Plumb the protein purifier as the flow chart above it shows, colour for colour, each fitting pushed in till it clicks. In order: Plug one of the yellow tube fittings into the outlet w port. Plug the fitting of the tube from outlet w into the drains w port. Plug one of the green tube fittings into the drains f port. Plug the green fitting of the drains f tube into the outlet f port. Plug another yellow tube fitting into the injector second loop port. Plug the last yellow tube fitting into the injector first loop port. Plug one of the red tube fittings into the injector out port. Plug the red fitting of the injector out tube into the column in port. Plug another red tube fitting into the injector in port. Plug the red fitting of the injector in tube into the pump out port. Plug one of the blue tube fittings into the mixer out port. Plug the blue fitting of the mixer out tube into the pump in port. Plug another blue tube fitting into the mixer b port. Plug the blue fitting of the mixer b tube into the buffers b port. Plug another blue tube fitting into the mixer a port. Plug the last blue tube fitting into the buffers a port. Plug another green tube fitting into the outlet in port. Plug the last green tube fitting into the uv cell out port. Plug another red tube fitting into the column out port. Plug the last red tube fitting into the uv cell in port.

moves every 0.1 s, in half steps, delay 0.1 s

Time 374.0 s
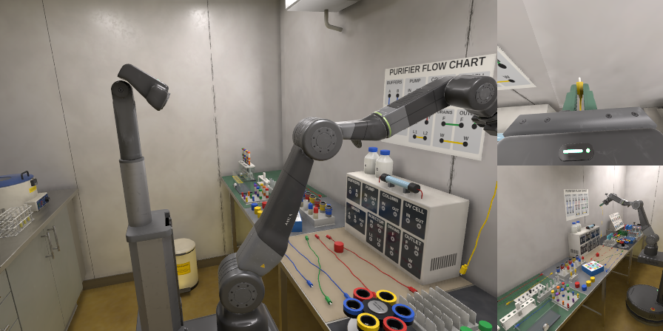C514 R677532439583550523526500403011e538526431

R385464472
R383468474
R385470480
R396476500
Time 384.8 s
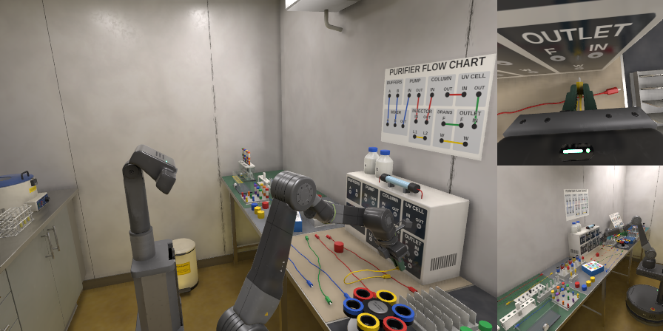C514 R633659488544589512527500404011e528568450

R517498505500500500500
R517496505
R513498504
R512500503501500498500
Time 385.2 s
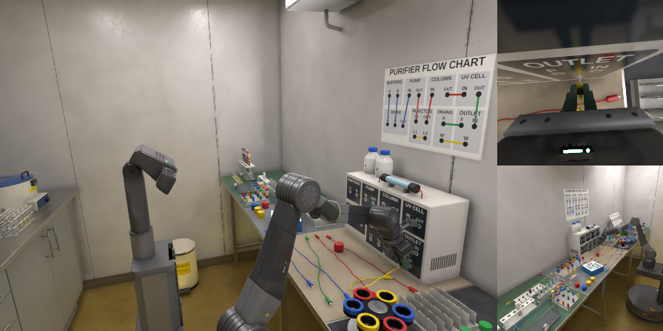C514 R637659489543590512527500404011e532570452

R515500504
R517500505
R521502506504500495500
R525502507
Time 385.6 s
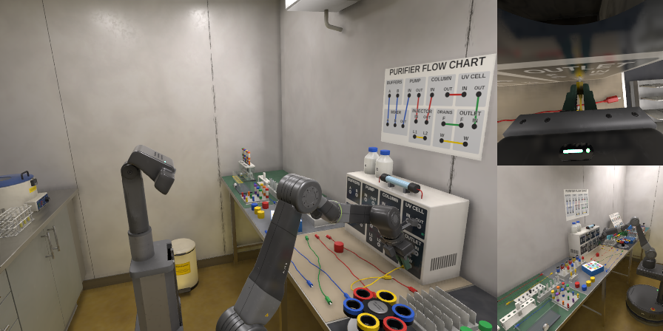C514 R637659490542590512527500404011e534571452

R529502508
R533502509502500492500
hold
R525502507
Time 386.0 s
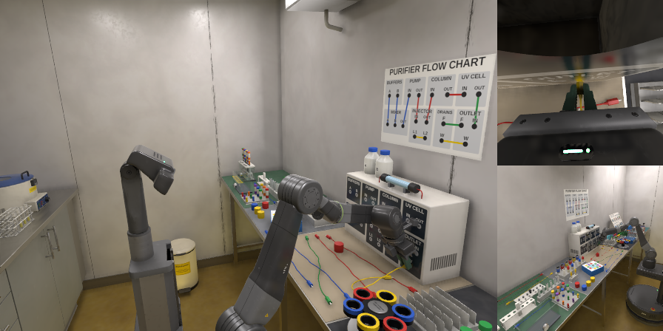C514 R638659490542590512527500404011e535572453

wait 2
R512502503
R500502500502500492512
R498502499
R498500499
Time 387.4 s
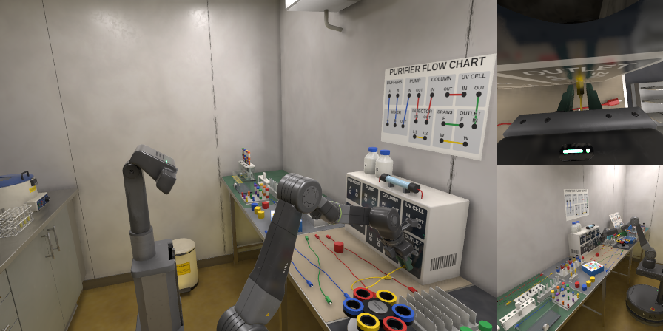C514 R638659490545588512527500404023e533570452

R485478496
R471464494500502500500
R458456493500508500500
R448454492501518498500
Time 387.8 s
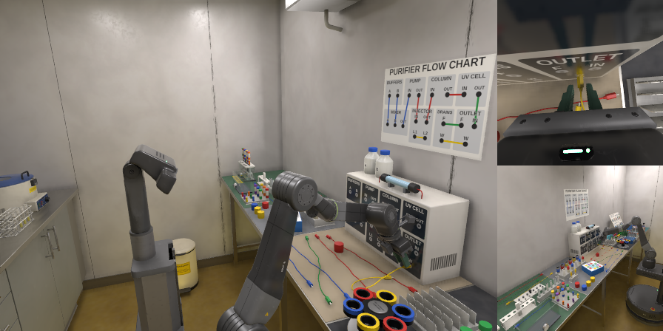C514 R634654489545588512526500403023e529568450

R444464493501526496500
R449486498501530496500
R458510501501528496500
R475530501501520498500
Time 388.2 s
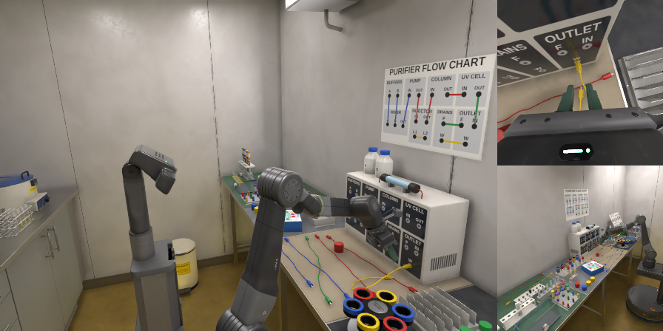C514 R623649488549587504507500400023e519564447

R485536500500510500500
R494526498500504500500
R498514499
R499506498
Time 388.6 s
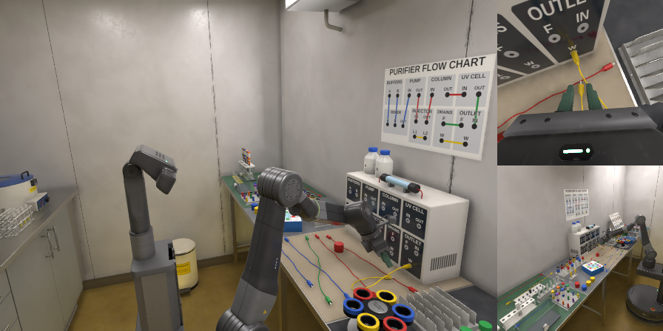C514 R621655489550587500500500400023e519564449

hold
hold
hold
R498512499
R498526499
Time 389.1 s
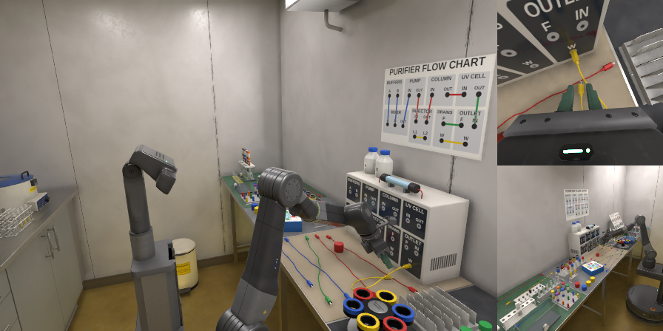C514 R621656488550587500500500400023e519564449

R496540499500502500500
R496546499
R496544499
R499534498
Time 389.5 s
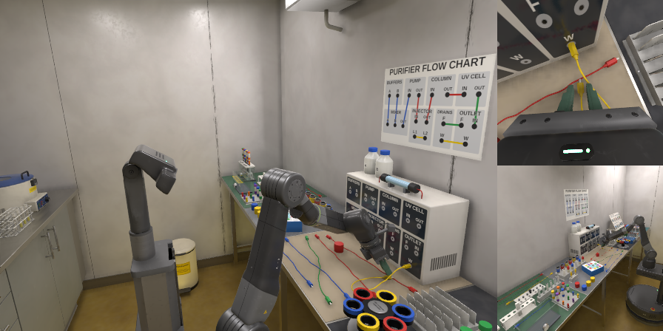C514 R620665489550587499499500400023e523566452

R499520498
R499510498
hold
hold
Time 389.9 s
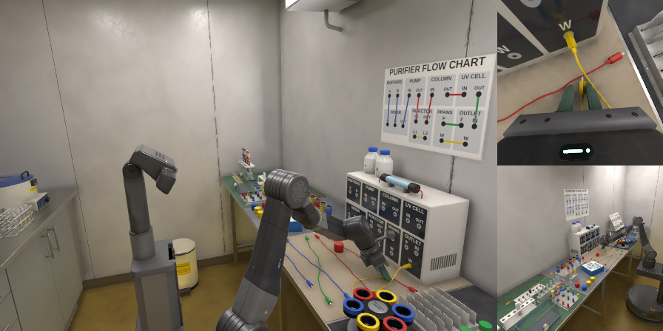C514 R620669488550587500499500400023e524567453

R498500499500500500477
hold
hold
hold
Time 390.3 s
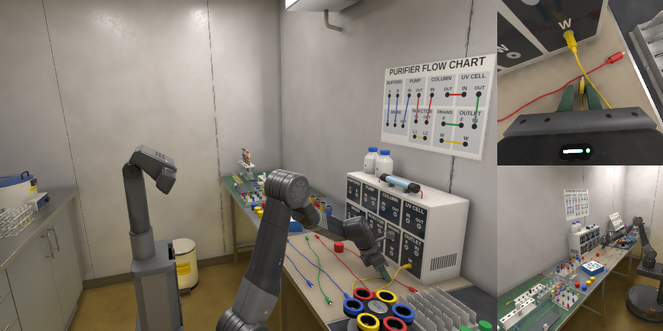C514 R620669488550587499499500400023e524567453

hold
hold
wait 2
R498486499
R499472504
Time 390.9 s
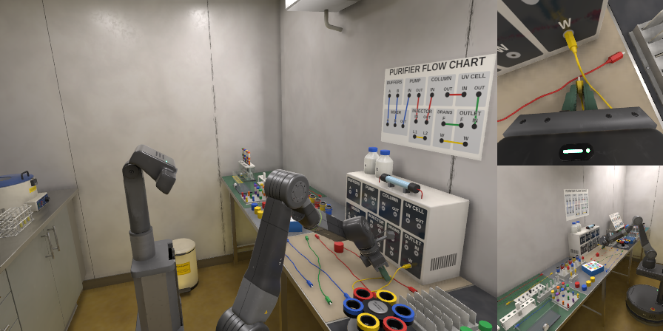C514 R620669488550587499499500400013e524567453

R497458518501494498500
R497452534501486498500
R497454557501476498500
R501464573500472500500
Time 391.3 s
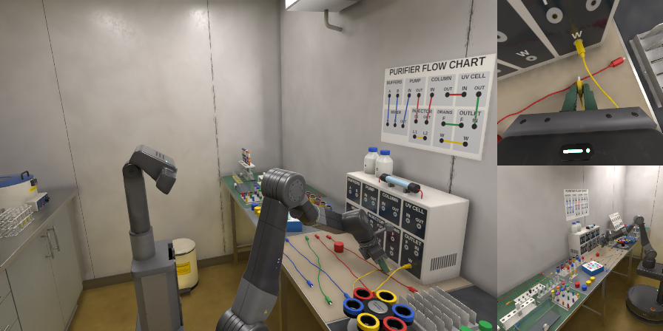C514 R620662492550586502504500400013e521566452

R507482572500472500500
R512496561501476498500
R518504540501486498500
R519508522500494500500
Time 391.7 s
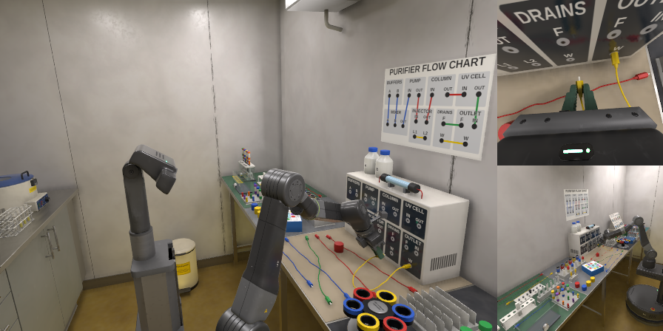C514 R621658507549586512523500403013e522567456

R512506508
R506502500
hold
R499500498
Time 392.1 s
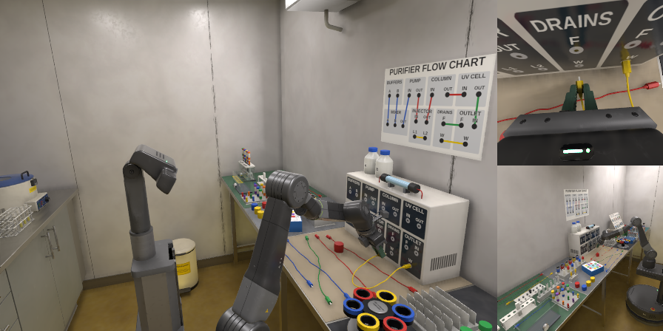C514 R624659510549586513526500403013e525569458

hold
hold
hold
R506498500499500502500
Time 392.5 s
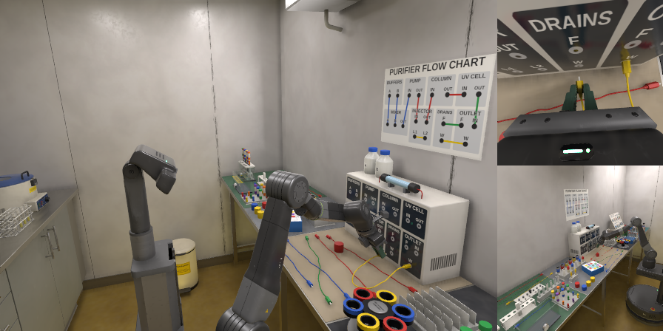C514 R624659510549586513526500403013e525569459

R515498500499500504500
R518500501
R518500503
R516498502
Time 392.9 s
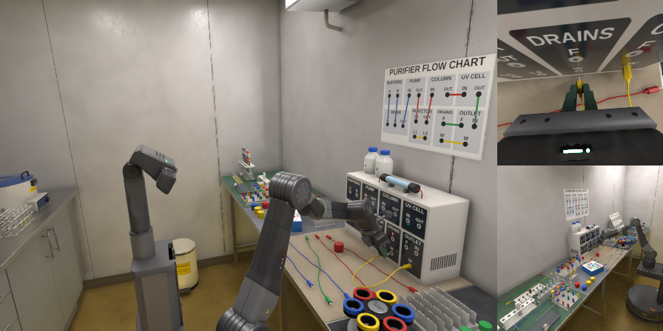C514 R628660511547587512526500403013e528571460

R516496502
R514498502
R512500503501500498500
R513500504
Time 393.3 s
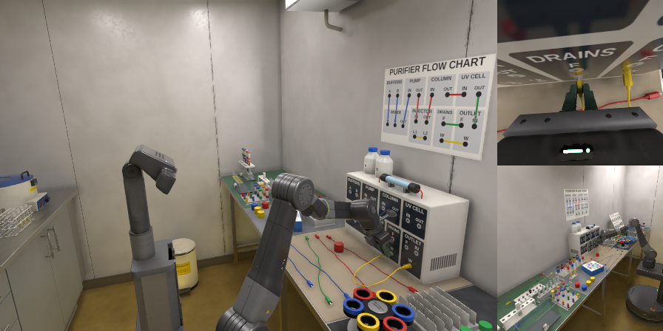C514 R630659512547587512525499403013e530572461

R517500505503500497500
R519500505
R523500506502500494500
R527502508
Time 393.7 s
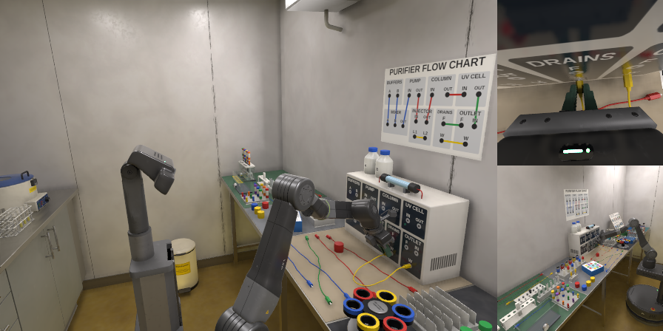C514 R631659512547587512525500403013e531573462

R527502508
R525502507
hold
hold
R512502503
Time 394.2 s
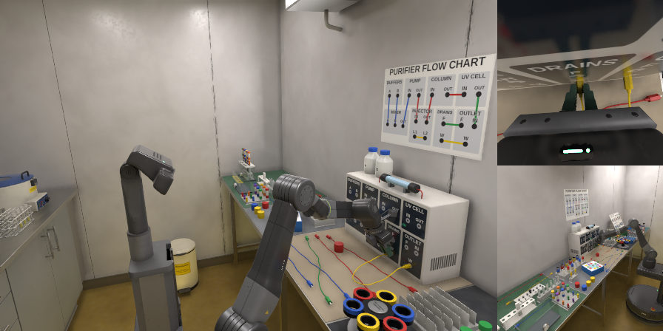C514 R632659512547588512525499403013e532574462

R500502500504500493510
R498500499
R499500498501500496500
hold
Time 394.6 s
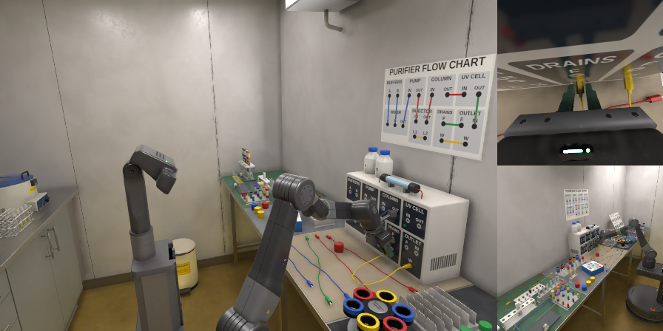C514 R632660512549586513525500403023e531573461

hold
R498496499
hold
hold
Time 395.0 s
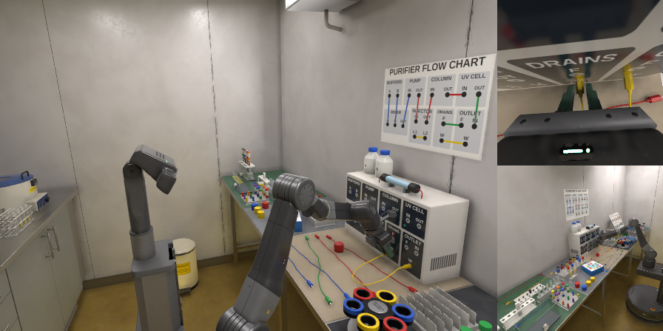C514 R632660512549586513525500403023e531572461

hold
R493488496
R483476493
R467456491
R453440489500498500503
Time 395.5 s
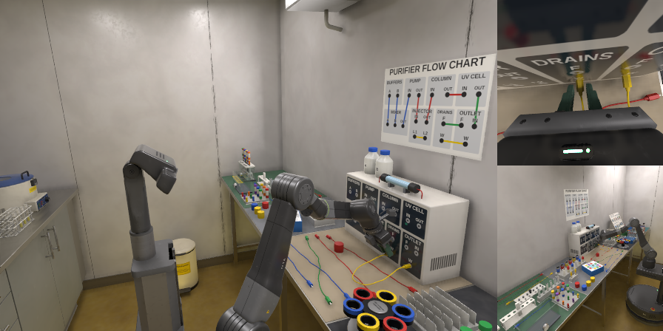C514 R630657512549586513525500403023e529571460

R438424493500494500500
R429416501500490500500
R428416519500480500500
R431420539499470502500
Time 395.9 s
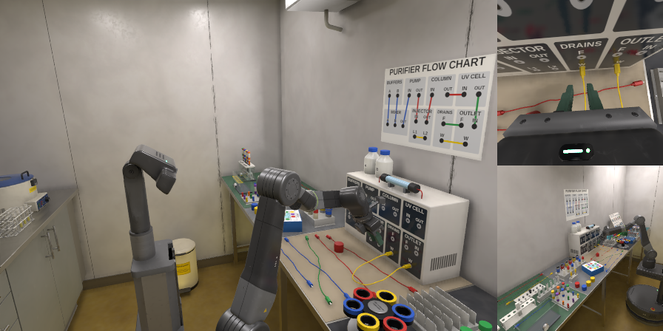C514 R616640511549586516531500405026e514563451

R434422558499462502500
R435422569500456500500
R436424574500452500500
R436428574500452500500
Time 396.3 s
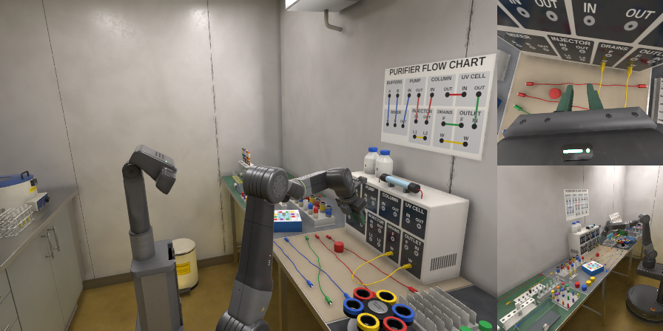C514 R604626522543586527553500416026e508561448

R435442575500452500500
R433462575501452502500
R435492577501450502500
R434518579500450500500
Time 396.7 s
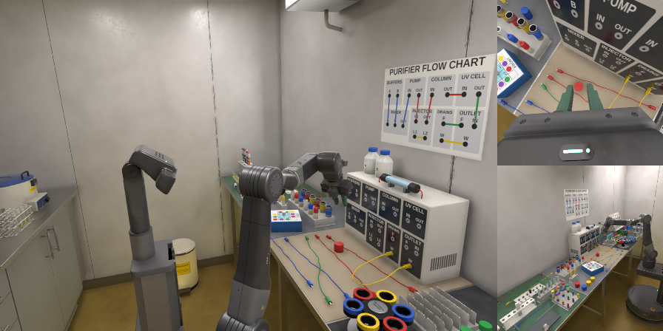C514 R588613541529586542583500444026e506561451

R432542581500448500500
R430554580500448500500
R433560577500450500500
R438564572499454502500
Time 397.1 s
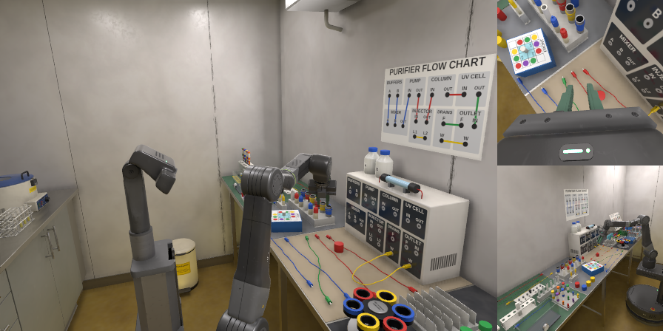C514 R575621556514586548597499474026e507563457

R451572557501462502500
R463578542502472501500
R477584523500484500500
R489586509500492500500
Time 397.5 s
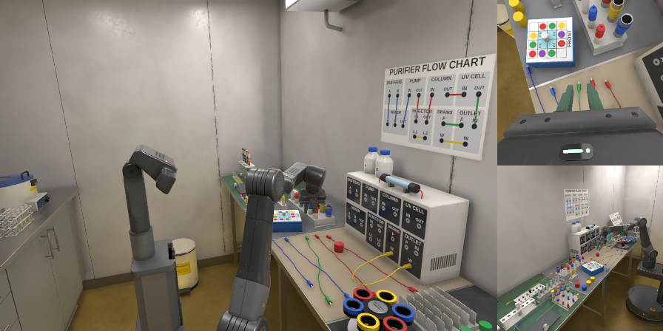C514 R563639570498587550600500504026e510568468

R496576501
R499558498
R499536496
R499518496
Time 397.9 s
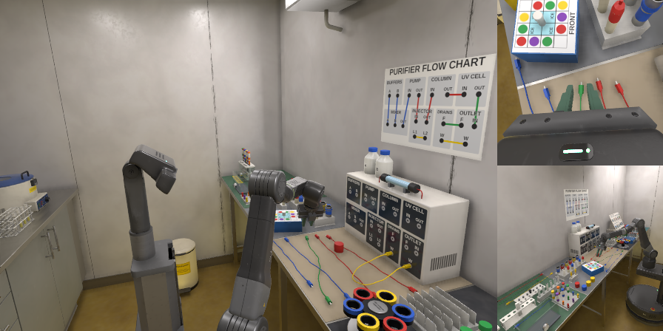C514 R562653571497587550600500506026e512570471

hold
hold
R501498498
hold
hold
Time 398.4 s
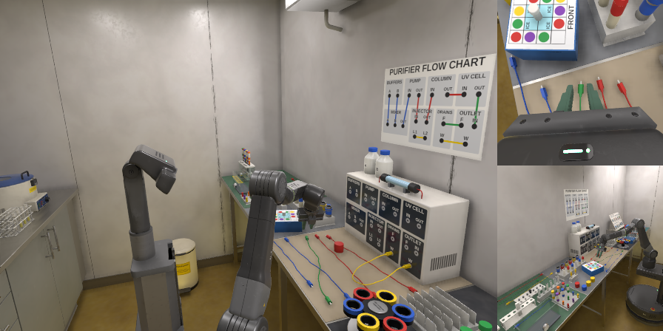C514 R563656571497587550600500506026e512571472

hold
R497512497500508500500
R497528497500516500500
R497542497500516500500
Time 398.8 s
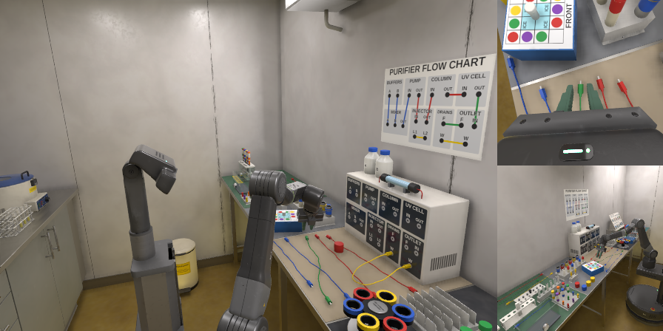C514 R562658571499587550600500502026e512571472

R499546498500512500500
R501544498500508500500
R501534498
R499518498
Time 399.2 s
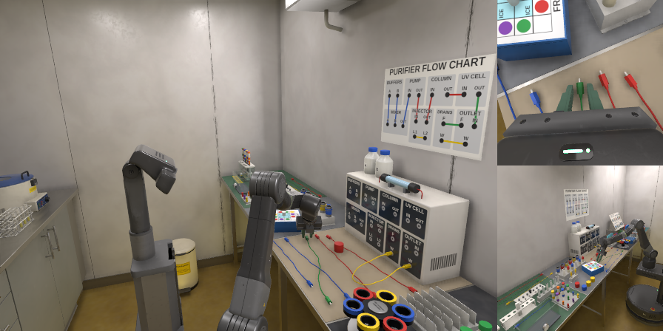C514 R562667571503587550600500494026e512572475

R499508498
hold
hold
R499498498501500498474
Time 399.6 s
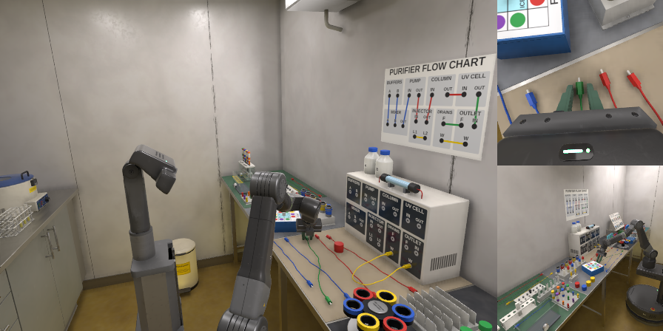C514 R562669571503587550600500494026e512573476

hold
hold
hold
hold
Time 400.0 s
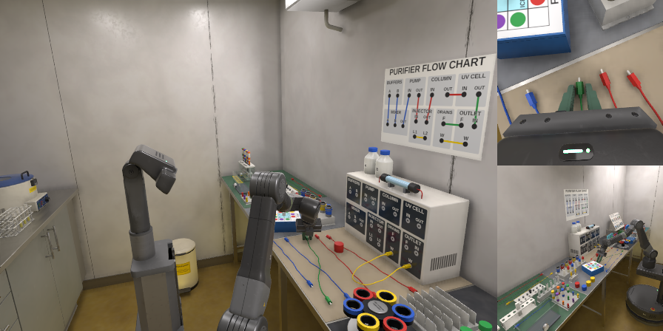C514 R562669571503587550600499494014e512573476

hold
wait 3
R499484498
R499466498
R499442498
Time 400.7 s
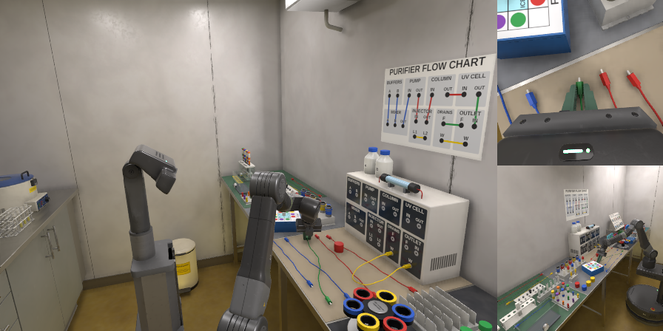C514 R562668571503587550600499494013e512572474

R499422498
R501404498
R501398496
R507398490501504502500
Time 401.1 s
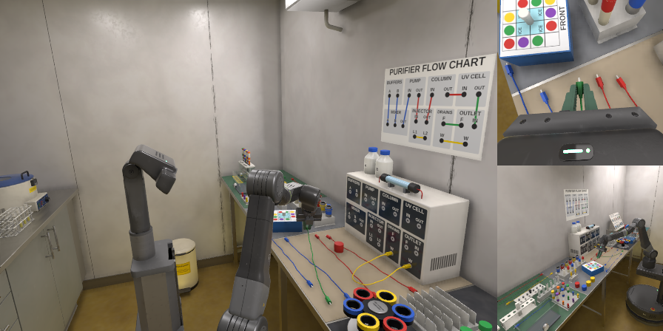C514 R562653571504587550600499494013e510569470

R516402480501510502500
R531414463500520500500
R546424446500530500500
R559432431500538500500
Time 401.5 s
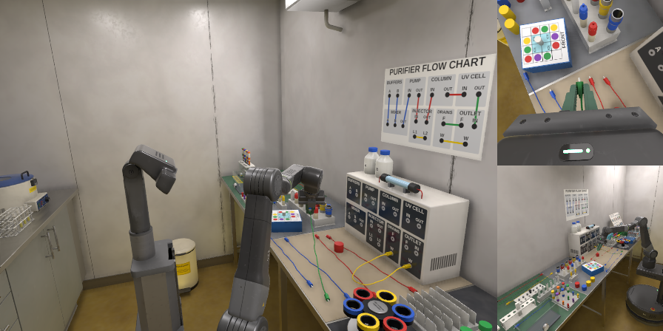C514 R566633566507587550599500486013e508566463

R567436423500544500500
R570440420500546500500
R570448420498546499500
R570466420498546499500
